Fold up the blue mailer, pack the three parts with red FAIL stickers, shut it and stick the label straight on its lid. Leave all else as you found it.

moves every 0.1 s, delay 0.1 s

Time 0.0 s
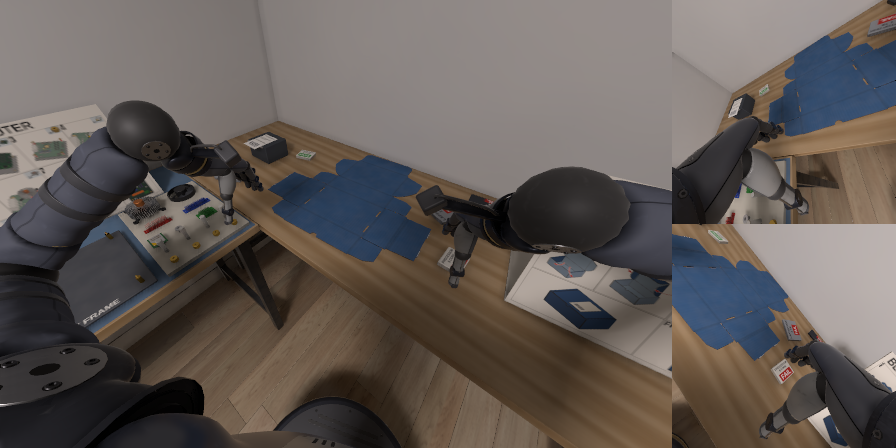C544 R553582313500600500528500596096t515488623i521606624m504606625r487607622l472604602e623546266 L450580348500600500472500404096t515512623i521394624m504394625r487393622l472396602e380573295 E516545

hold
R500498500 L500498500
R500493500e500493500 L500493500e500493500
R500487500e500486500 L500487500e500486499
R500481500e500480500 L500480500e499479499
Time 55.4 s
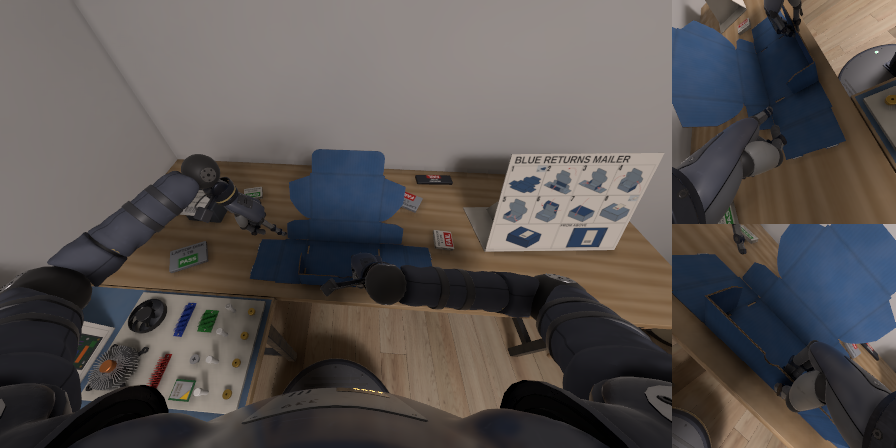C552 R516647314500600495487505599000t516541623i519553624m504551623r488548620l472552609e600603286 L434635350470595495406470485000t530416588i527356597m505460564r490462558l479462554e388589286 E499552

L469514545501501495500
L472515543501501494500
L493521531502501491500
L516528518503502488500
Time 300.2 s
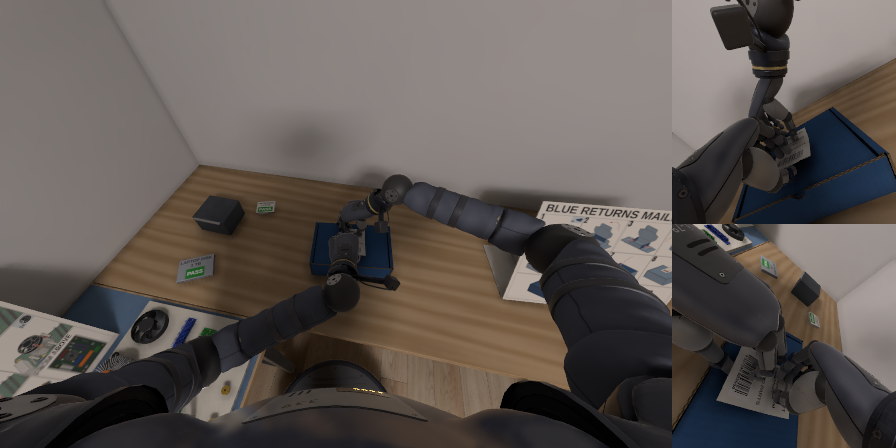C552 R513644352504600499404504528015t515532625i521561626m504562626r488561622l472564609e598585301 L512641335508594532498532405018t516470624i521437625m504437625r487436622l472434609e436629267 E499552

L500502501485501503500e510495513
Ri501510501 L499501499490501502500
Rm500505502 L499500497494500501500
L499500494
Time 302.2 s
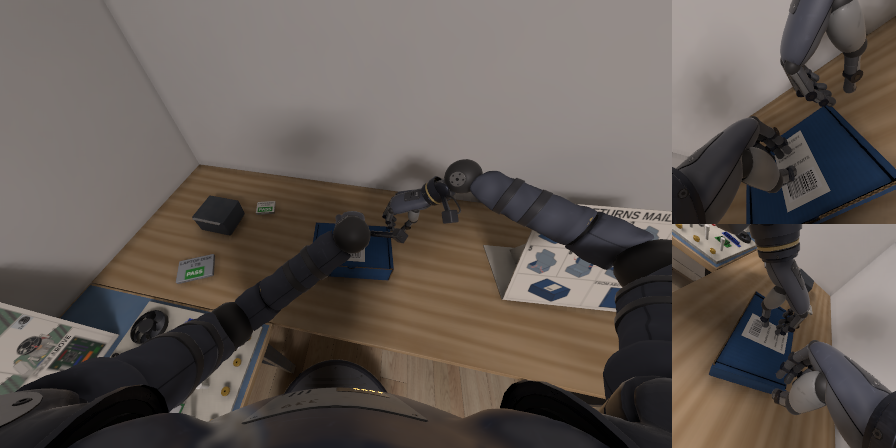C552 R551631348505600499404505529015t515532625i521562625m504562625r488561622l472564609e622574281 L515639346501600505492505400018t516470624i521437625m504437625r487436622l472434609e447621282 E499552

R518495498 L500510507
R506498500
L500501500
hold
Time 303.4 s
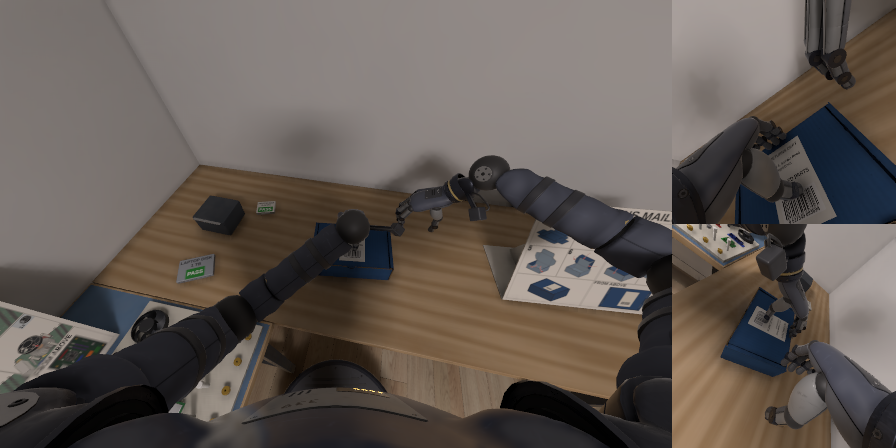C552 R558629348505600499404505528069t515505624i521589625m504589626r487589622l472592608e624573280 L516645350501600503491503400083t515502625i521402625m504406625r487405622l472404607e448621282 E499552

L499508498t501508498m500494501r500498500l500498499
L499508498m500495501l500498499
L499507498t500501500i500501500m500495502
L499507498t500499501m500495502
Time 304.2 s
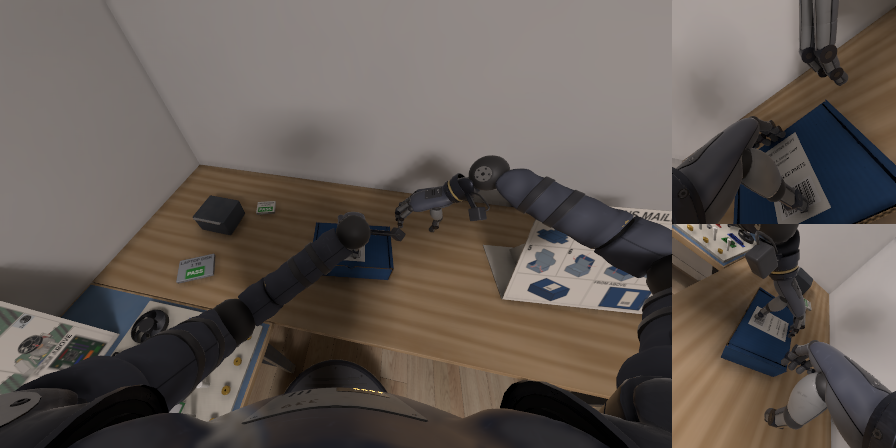C552 R558629348505600499404505528070t515504624i521589625m504589625r487590622l472592608e624573280 L516645348501600505491505401094t515510624i521402625m504399625r487401622l473403606e447622281 E499552

L499508498t500483503i500507501m500506500
Lt500483503i500506501m500507501
L498508498
L498508498m500506501
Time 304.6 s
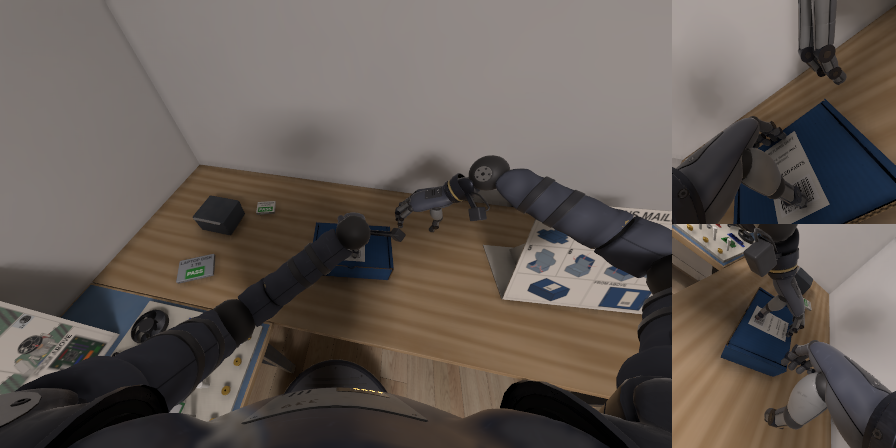C552 R558629348505600499404505528070t515504624i521589625m504589625r487590622l472592608e624573280 L516645347501600504491504400084t515503625i521407627m504400625r487401622l473403606e447622281 E499552

L498509498
L498509498
L498509498
L498509498
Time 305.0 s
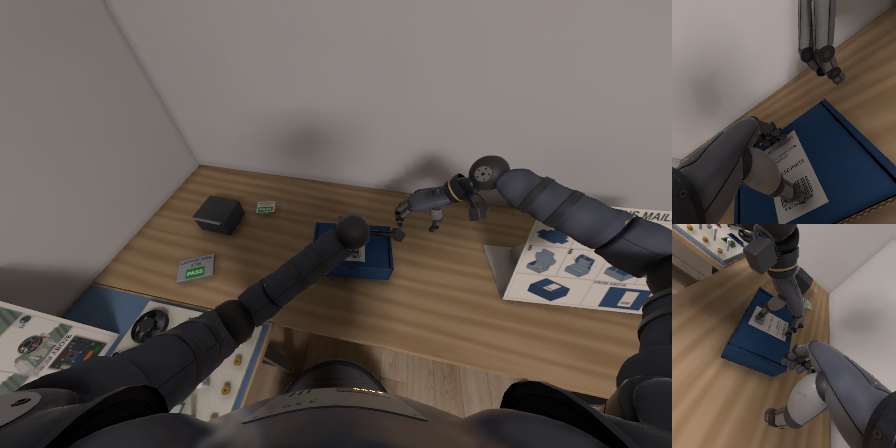C552 R558629348505600499404505528070t515504624i521589625m504589625r487590622l472592608e624573280 L516645346501600503491503400081t515501626i521407627m504401625r487401622l473403606e447622281 E499552

L498509497500500501500
hold
L498509497t500491501r500502500l500501500
L498510497t500492501r500506500l500503501
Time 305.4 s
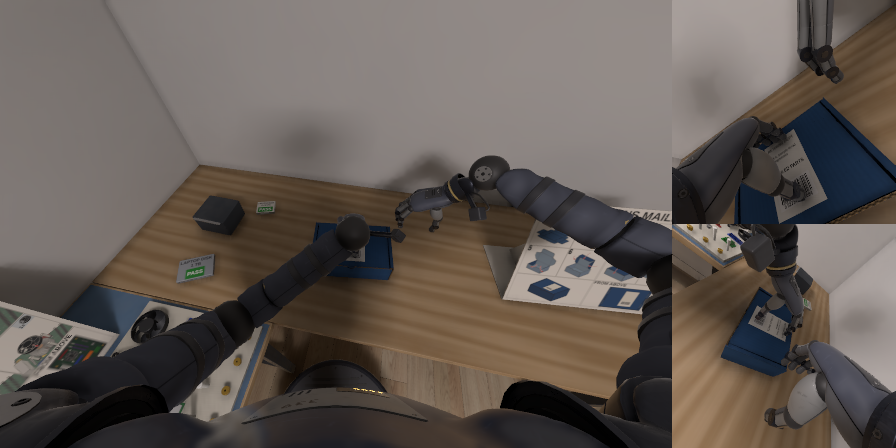C552 R558629348505600499404505528070t515504624i521589625m504589625r487590622l472592608e624573280 L516644346501600503491503400078t515499626i521407627m504403626r487401622l473403606e447622280 E499552

L498510497t500493501
Ll499500500
Lt500493501
hold
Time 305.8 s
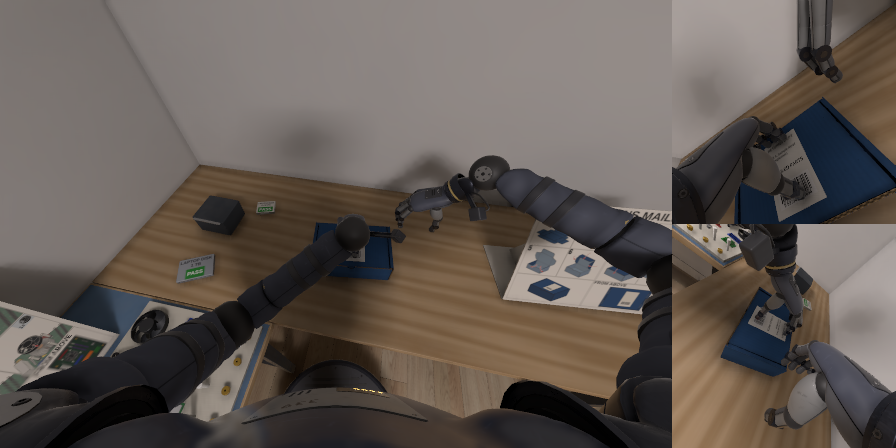C552 R558629348505600499404505528070t515504624i521589625m504589625r487590622l472592608e624573280 L516644345501600503491503400077t515497627i521407627m504402626r487407622l473408608e447622280 E499552

hold
hold
hold
R500501502
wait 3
L498501498t500495500m500504500l500497499
L496492498t500502500i500497500m500501500r500496500l499494498
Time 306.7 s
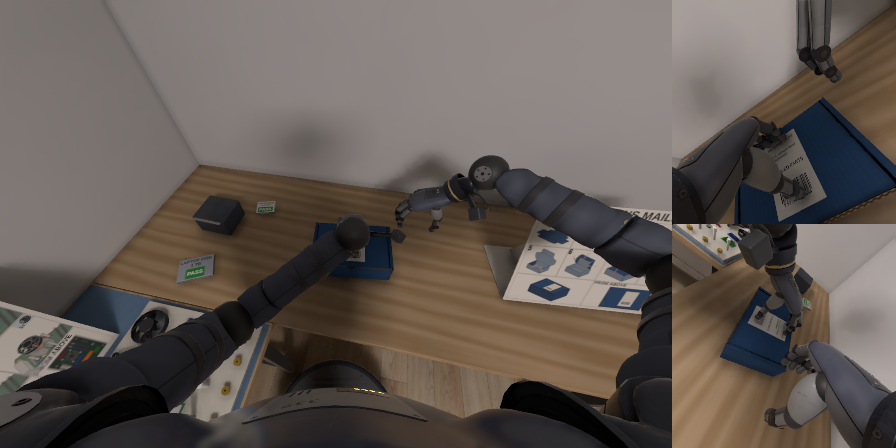C552 R558629348505600499404505528070t515504624i521589625m504589625r487590622l472592608e624573280 L515644345500600503491503400075t515495627i521408627m504401626r487407622l473408608e447622280 E499552

L488481499501500500500t500511498i500492499m500498500r500492500l500492497
L477474498t500515497i500490498m500494499r500491500l500492496
L465476497m500495500e474497502
L458482497e465497501
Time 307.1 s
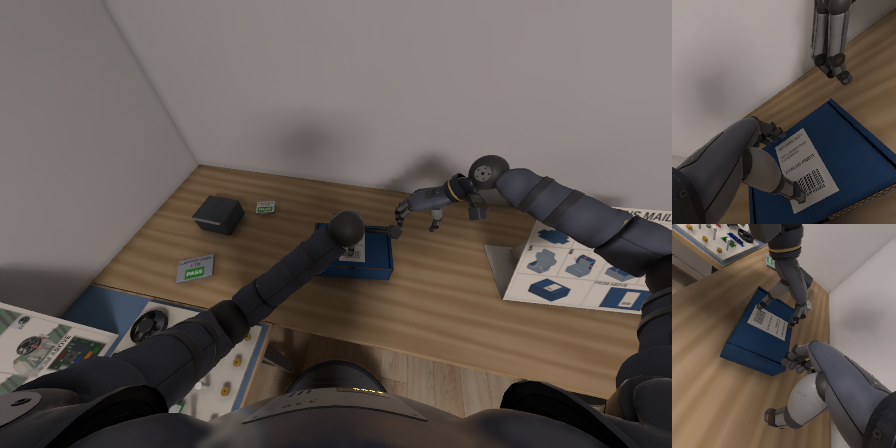C552 R558629348505600499404505528070t515504624i521589625m504589625r487590622l472592608e624573280 L506635344500600503491504400093t515507625i521399625m504399625r487398622l472399604e440622280 E499552

L455485498m500499500e456492504
L454486497e455490501
L454485497e460492496
L455486496e464494491
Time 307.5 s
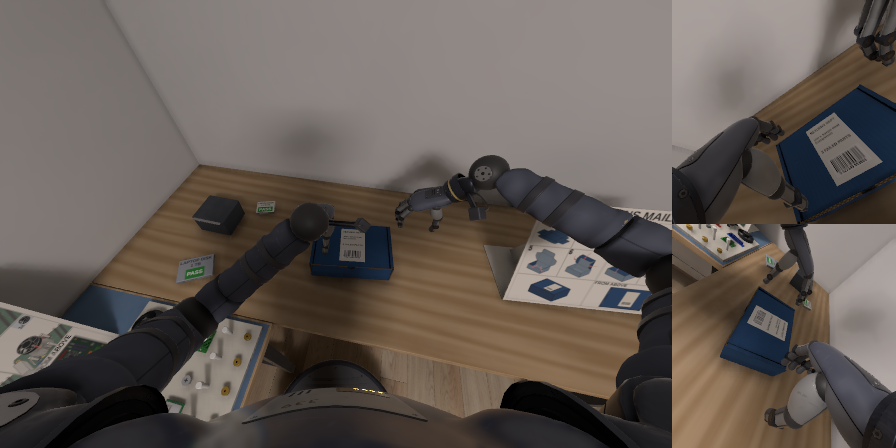C552 R558629348505600498404505528070t515504624i521589625m504589625r487590622l472592608e624573280 L490630343500600504491504400096t515509624i521398625m504398625r487397622l472398603e422619280 E499552

L455486496e465493490
L456486497
L462488497
L471491498
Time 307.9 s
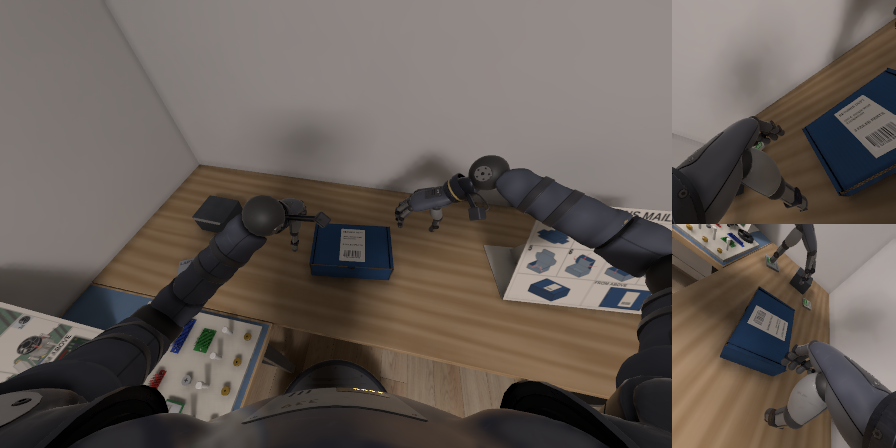C552 R558629348505600499404505528070t515504624i521589625m504589625r487590622l472592608e624573280 L469623341501600504491504400096t515509624i521398625m504398625r487397622l472398603e408616276 E499552

L484495499
hold
L500500500
hold
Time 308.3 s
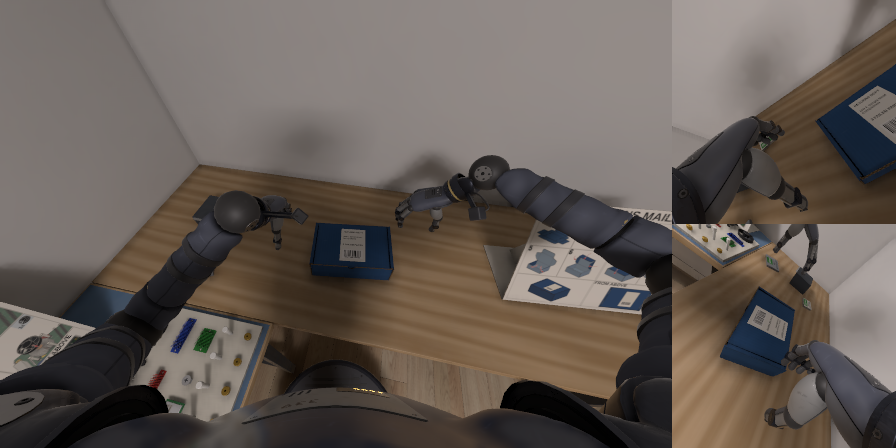C552 R558629348505600499404505528070t515504624i521589625m504589625r487590622l472592608e624573280 L465622341500600503491503400096t515509624i521398625m504398625r487397622l472398603e405615274 E499552

hold
hold
hold
hold
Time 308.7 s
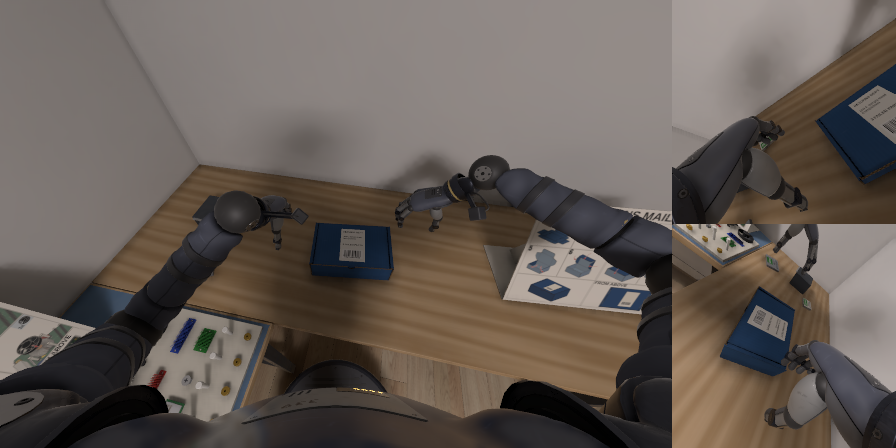C552 R558629348505600499404505528070t515504624i521589625m504589625r487590622l472592608e624573280 L465622341500600503491503400096t515509624i521398625m504398625r487397622l472398603e405615274 E499552

hold
hold
hold
hold
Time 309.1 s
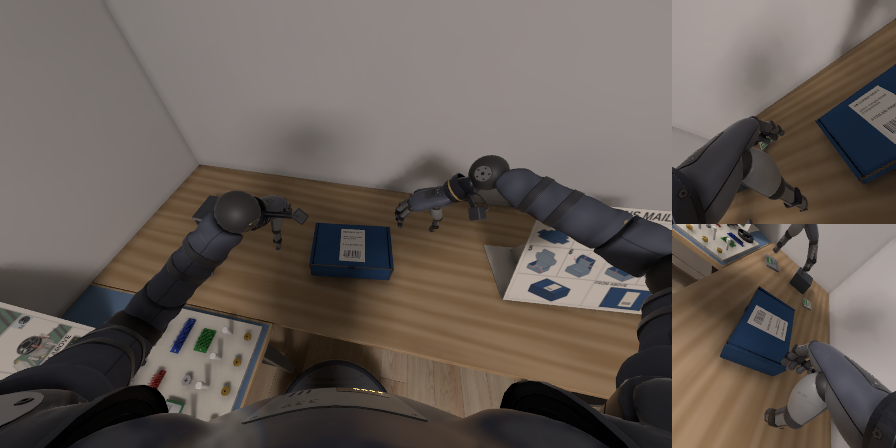C552 R558629348505600499404505528070t515504624i521589625m504589625r487590622l472592608e624573280 L465622341500600503491503400096t515509624i521398625m504398625r487397622l472398603e405615274 E499552

done
